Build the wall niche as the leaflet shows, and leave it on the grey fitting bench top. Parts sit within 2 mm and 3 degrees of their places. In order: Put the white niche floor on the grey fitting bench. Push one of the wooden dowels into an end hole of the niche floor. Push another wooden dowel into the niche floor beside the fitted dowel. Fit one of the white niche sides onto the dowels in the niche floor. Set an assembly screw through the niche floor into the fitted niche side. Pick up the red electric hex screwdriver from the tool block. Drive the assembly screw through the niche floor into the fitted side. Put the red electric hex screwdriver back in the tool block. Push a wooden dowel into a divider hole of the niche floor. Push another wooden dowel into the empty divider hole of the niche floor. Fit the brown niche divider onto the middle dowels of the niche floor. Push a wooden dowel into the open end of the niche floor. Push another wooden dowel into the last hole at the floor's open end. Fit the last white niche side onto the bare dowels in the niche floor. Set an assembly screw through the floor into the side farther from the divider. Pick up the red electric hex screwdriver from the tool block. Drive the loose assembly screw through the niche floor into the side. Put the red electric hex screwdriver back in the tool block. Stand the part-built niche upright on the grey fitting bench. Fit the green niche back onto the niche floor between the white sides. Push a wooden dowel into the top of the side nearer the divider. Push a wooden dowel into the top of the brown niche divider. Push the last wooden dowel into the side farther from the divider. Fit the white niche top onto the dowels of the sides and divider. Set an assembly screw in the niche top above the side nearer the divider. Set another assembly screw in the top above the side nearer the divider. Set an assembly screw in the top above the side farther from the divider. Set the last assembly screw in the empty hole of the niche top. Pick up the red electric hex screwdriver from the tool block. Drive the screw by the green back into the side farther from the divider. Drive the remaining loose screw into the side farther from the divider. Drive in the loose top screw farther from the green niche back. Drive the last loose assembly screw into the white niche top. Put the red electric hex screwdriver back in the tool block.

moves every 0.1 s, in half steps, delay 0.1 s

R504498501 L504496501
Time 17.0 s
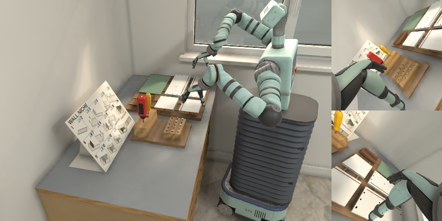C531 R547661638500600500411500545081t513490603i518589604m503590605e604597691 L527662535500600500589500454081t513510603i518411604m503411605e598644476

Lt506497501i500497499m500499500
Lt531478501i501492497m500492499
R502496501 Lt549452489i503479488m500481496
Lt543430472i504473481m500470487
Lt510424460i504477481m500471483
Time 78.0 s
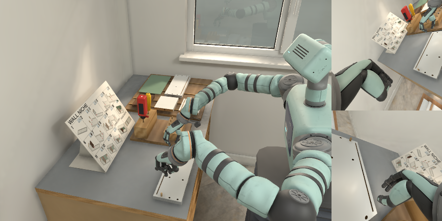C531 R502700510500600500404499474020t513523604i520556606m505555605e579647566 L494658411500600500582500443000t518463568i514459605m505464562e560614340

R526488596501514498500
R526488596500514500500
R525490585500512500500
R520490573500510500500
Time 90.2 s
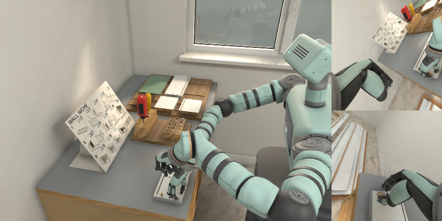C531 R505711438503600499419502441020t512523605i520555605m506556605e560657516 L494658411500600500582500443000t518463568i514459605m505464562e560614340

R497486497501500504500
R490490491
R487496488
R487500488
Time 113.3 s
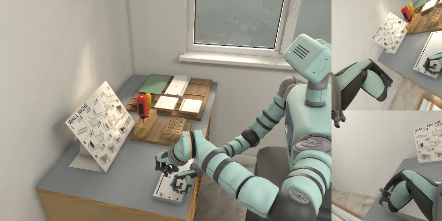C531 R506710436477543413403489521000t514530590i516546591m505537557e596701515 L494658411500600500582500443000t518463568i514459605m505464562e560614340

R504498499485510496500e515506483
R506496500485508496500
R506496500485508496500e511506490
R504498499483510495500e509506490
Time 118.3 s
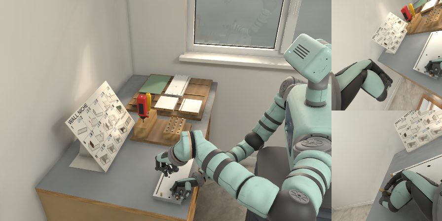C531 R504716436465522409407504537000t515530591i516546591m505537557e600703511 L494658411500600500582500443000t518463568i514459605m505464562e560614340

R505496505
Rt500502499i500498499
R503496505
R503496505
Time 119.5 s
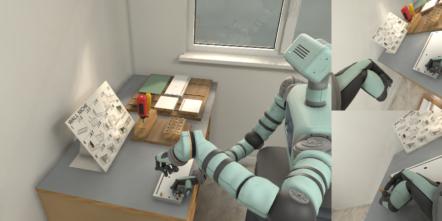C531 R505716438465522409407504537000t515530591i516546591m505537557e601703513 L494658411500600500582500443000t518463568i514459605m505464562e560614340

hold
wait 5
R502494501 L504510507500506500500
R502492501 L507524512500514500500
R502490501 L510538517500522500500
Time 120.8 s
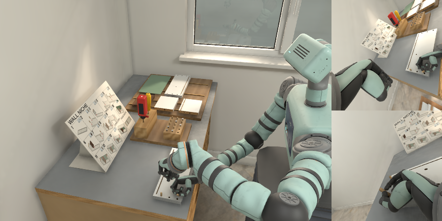C531 R505715438465522409407504537000t515530591i516546591m505537557e601703514 L496670416500600500569500428000t518463568i514459605m505464562e557618341

L514550524500528500500
L512550524500528500500
L512552524500528500500
L512552524500528500500
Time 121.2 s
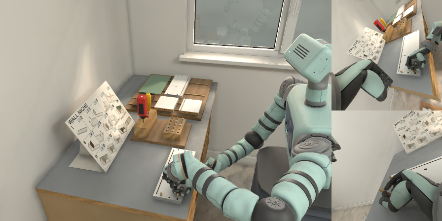C531 R505715438465522409407504537000t515530591i516546591m505537557e601703514 L498682421500600500552500415000t518463568i514459605m505464562e552624343

L512550524500528500500
R502496501 L512550524500528500500
L512552524499528502500
L512552524499528502500
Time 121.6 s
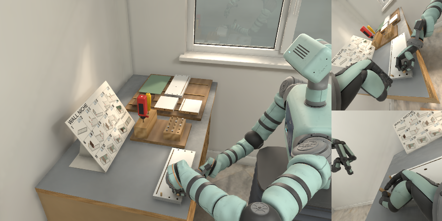C531 R505715438465522409407504537000t515530591i516546591m505537557e601703514 L500694426500600500532500405000t518463568i514459605m505464562e548633347

L512548524500526500500
L511542521500520500500
L509536519500514500500e487524519
L508526517500508500500
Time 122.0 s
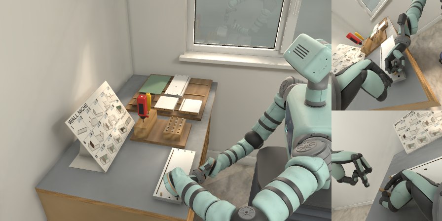C531 R505715438465522409407504537000t515530591i516546591m505537557e601703514 L502706431500600500513500401000t518463568i514459605m505464562e545642351

L505516512
L505506505
hold
L502496501
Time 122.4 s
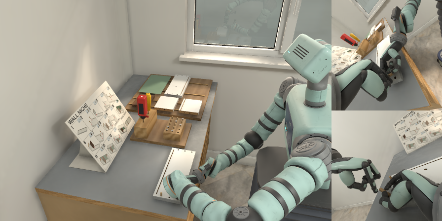C531 R505715438465522409407504537000t515530591i516546591m505537557e601704514 L503711433500600500510500400000t518463568i514459605m505464562e543644353

hold
hold
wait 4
L503498505
L504498507
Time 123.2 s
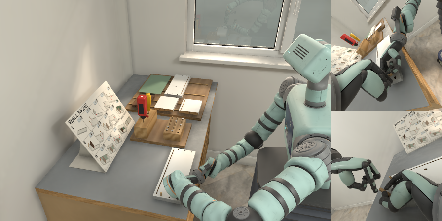C531 R505715438465522409407504537000t515530591i516546591m505537557e601704514 L503711433500600500510500400000t518463568i514459605m505464562e543644353

L504496507
L505496505
L505496505
L504496507
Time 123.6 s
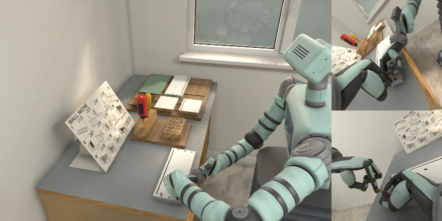C531 R505715438465522409407504537000t515530591i516546591m505537557e601704514 L504711434500600500510500400000t518463568i514459605m505464562e543644354

L504496507
L504496507
hold
hold
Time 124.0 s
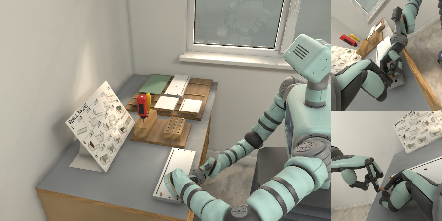C531 R505715438465522409407504537000t515530591i516546591m505537557e601704514 L504711436500600500510500400000t518463568i514460605m505464562e542644355

hold
hold
hold
hold
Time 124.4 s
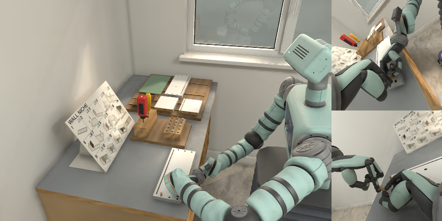C531 R505715438465522409407504537000t515530591i516546591m505537557e601704514 L504711436500600500510500400000t518463568i514460605m505464562e542644355

hold
R502498501 L502500501
R501500498t501503499i500499500 L500500500
R499500498 L500500500
R499500498 L501500498
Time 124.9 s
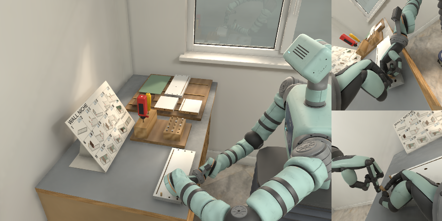C531 R505715438465522409407504537000t515530591i516546591m505537557e601704513 L504711436500600500510500400000t518463568i514460605m505464562e542645355

R501500498 L501502498
R501500498 L500500500
hold
L502498501
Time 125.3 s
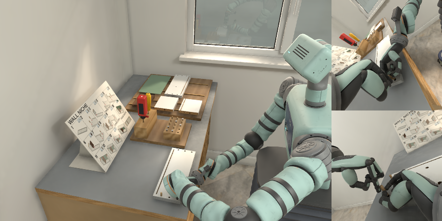C531 R504716437465522409407504537000t515530591i516547592m505537557e600703512 L503712435500600500510500400000t518463568i514460605m505464562e542645355

Rt500502499i501497499
hold
Ri500498499
Ri500498499
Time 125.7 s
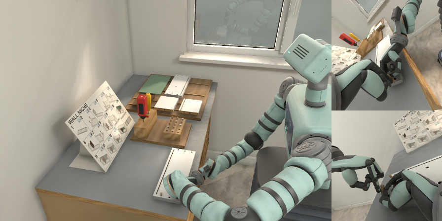C531 R504716437465522409407504537000t515532590i516546592m505537557e600703512 L503712435500600500510500400000t518463568i515460604m505464562e542645355

hold
hold
L501496502502500501500
R501496502504500501500 L501496502504500501500
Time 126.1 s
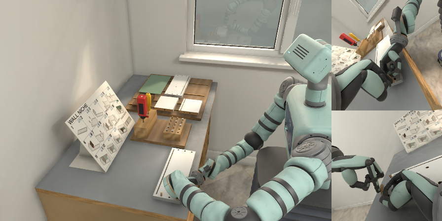C531 R504716437465522409407504537000t515532590i516545591m505537557e600703512 L503712435500600500510500400000t518463568i515461604m505464562e542645355

R503496503508500500500 L504498501508500500500i500498501
R503496503511500499500t500501500 L504500501511500499500
R503496503513500497500 L502500501513500497500
R503494505517500498500 L502500501517500498500
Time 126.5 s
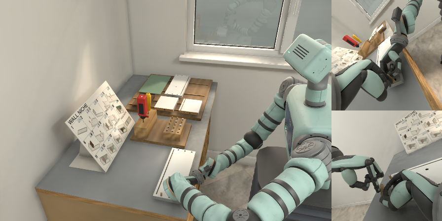C531 R504716438465527410407502537000t515533590i516544591m505537557e599703513 L503712435501600506510505401000t518463568i515460604m505464562e544647353

R503494505519500497500i500499500 L504500501521500499500i499498501
R503496505521500497500e477484517 L504500501521500497500
R503494505523498498500 L503502503521500497500
R503494505523498498500t500501499i500498499 L503502503523500498500
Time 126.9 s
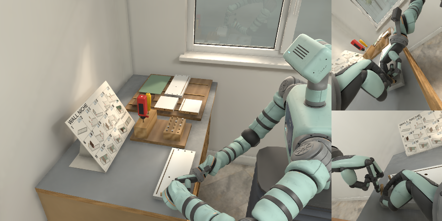C531 R504716439466541415407499537000t515533590i516544591m505537557e596701516 L504713435503598520510520403000t518463568i514460604m505464562e547652351

R503496503523500498500t500502499 L504502501523500498500
R504496501521500497500m500500499 L501502496523500498500i500501500
R502492499519500497500t500502499i501498499 L501500496521500497500
R502492499519500497500t500501500i500499500m500500498 L503500497519500499500
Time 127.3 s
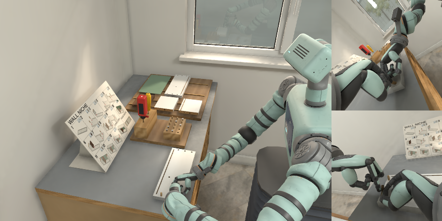C531 R504716439467555424407494536000t515533589i516543591m505537557e593699518 L503714436504593537510537408000t518463568i514458605m505464562e552661350

R502494499515500498500m500500499 L503500497515500500500
R502496501513500499500m500500501 L502498499511500499500e515532504
R502496501508500500500 L502498501509500498500
R502496501504500499500 L502498501
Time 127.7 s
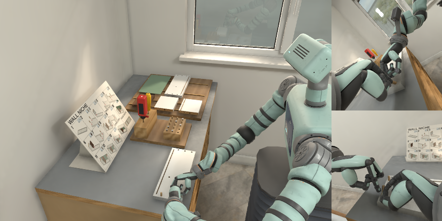C531 R504716439468565431407491535000t515533590i516544591m505537555e590697516 L504714435506588548511547413000t518463568i514460605m505464562e556668350

L502496501502500501500
hold
hold
hold
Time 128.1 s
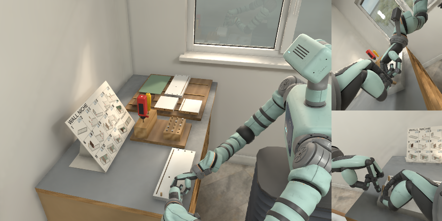C531 R504716439468567432407491535000t515533590i516544591m505537557e590697516 L503714435506586550511550414000t518463568i514460605m505464562e557670350

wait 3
R505492505 L503492495e506508500
R507488512 L504486491e511508497
R510486517 L505476495e507504498
R511482520 L503468503500498500500
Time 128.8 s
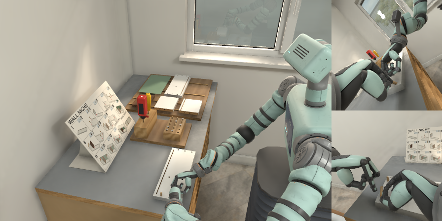C531 R505715441468567433407491535000t515533590i516544591m505537557e590697517 L504712434506586550511550414000t518463568i514460605m505464562e558670349

R511472530 L502470507496492499500
R510462542502500501500 L503472511493484496500
R511458553506496500500e493488552 L504482509489476493500
R511458561513492499500e485476564 L505492505487472495500
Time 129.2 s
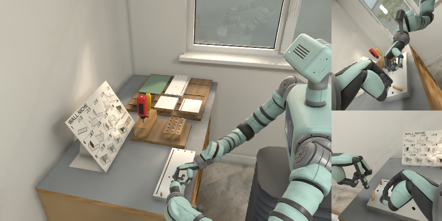C531 R507709448469567433407491534000t515533590i516544591m505537557e592698523 L504707435503588547520546413000t518463568i514460605m505464562e558667347

R510462563519486497500 L503494505487470495500
R513466561526482496500 L502494507487468495500
R513470559528482495500 L503496505487468493500
R513470559528480495500 L505494503487468493500e474436506
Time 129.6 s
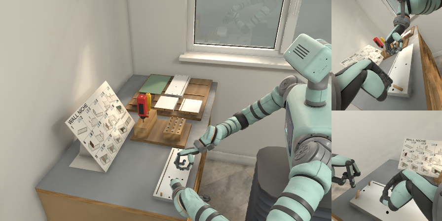C531 R510702462477578442403488522000t515533590i516544591m505537557e588691538 L504706436498592538542535417000t518463568i514460605m505464562e556655343

R513470559528480495500 L507492506487468493500
R513470559528482495500 L504492507487468493500
R511470559530482496500 L501494504485468494500
R511470559530480496500 L501494504487466495500
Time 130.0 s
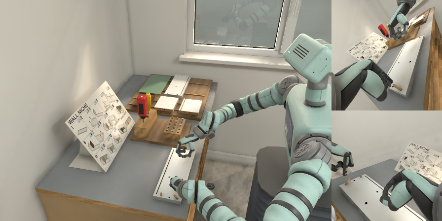C531 R513696476487590458401488505000t515533590i516544591m505537557e585680550 L504706437496596528563524426000t518463568i514460605m505464562e553650344

R513472559528480495500 L500496506487466495500
R513472559528482495500 L502496507487468493500
R513472559529482493500 L502494507487468493500
R514472557528482495500 L503494505485468494500
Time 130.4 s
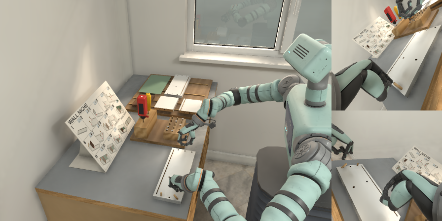C531 R515691490495597478401492488000t515533590i516544591m505537557e584668560 L504706437495598517581514443000t518463568i514460605m505464562e552656347

R513474551526484496500 L503496505485468494500
R511478544522486495500 L503496505487468493500
R508482533518488496500 L503496505487470495500
R505488522511492497500 L503494503489474495500
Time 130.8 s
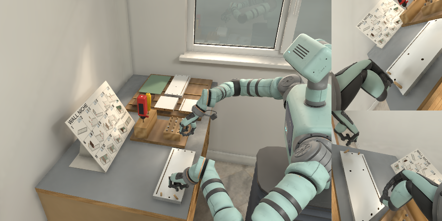C531 R517686501499600496403498476000t515533590i516544591m505537557e584658567 L504705438498600506593504463000t518463568i514460605m505464562e548659353

R503494511 L501494502491482496500
L502498501494488498500
L502498501498494499500
hold
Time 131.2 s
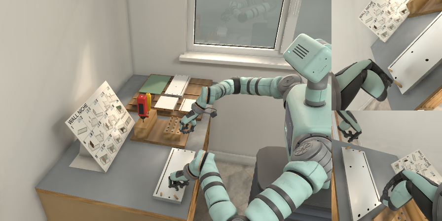C531 R518685504501600500404500473000t515533590i516544591m505537557e585656568 L505705438500600501597501475000t518463568i514460605m505464562e544660359

hold
hold
hold
R502498499
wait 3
Lt499500506i499493502m500500503
Lt498507524i500479504m499498517
Lt496527535i502464502m499481535
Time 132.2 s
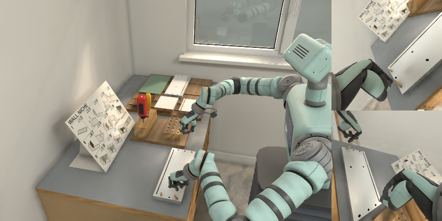C531 R518685503501600500404500473000t515533590i516544591m505537557e585656568 L504705438500600500597500475000t518463569i514459605m505464563e544660359

Lt496543529i504460498m500454538
Lt497539514i504473497m501454525
Li504483496m501464508
Lt500511498i503491497m501483500
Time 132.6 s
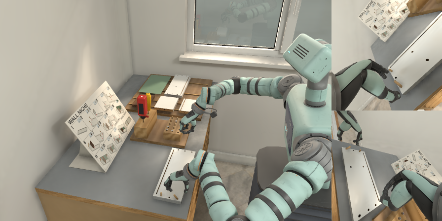C531 R518685503501600500404500473000t515533590i516544591m505537557e585656568 L504705438500600500597500475063t513499605i517420607m505428605e544660359

hold
Lt500503499
hold
hold
hold
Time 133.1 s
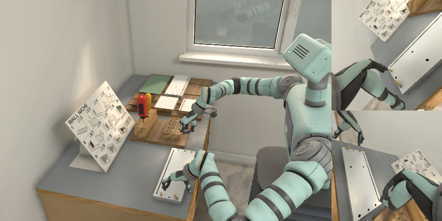C531 R518685503501600500404500473000t515533590i516544591m505537557e585656568 L504705438500600500597500475081t513510603i520415606m506411605e544660359

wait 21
L502502501t500491501i500503500m500505500
L504508501t500485501i500509500m500511500
L504510499t499484501i500509500m500512500
L502508499t499488500i501506499m500512500
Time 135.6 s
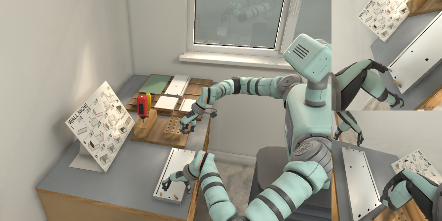C531 R518685503501600500404500473000t515533590i516544591m505537557e585656568 L505706438500600500597500475073t513503604i519418607m505416605e544661359

L502508501i501507499m500511500
L502508501i500503499m500505500
L502510501i500504500m500504500
L502510501t500497500i499500500m500501500
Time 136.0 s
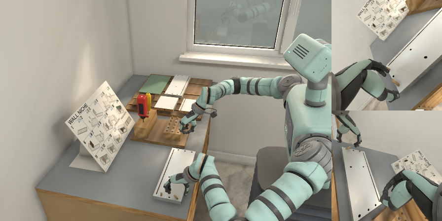C531 R518685503501600500404500473000t515533590i516544591m505537557e585656568 L505709438500600500597500475050t512491604i520428605m505429605e545662359

L502508499t501493500i500502500m500503500
L502508499t501500500i500502500m500501500
L502508501t500502500
L502508501
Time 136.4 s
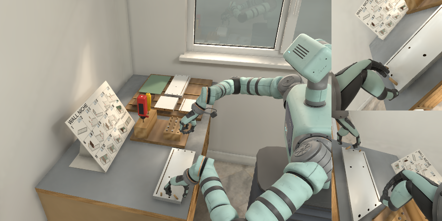C531 R518685503501600500404500473000t515533590i516544591m505537557e585656568 L505712438500600500597500475044t513487604i520429605m505431605e546664359

hold
hold
hold
Lt500495500i500505500m500505500
hold
